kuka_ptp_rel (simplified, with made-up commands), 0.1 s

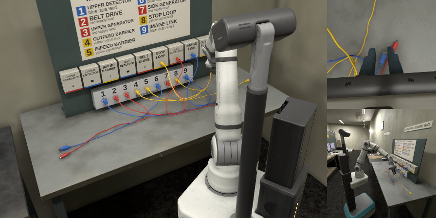R joints 53 18 107 -33 36 64, 344 -500 142, -3 -50 -87, -100 5 0, 21. Torso joints 428. Base. Camera -336 871 936, 52 -66 -54, -81 -59 -6

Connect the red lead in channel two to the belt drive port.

PTP_REL {A1 -0.30, A2 1.44, A3 -0.06, A4 -1.84, A5 1.26, A6 5.65}
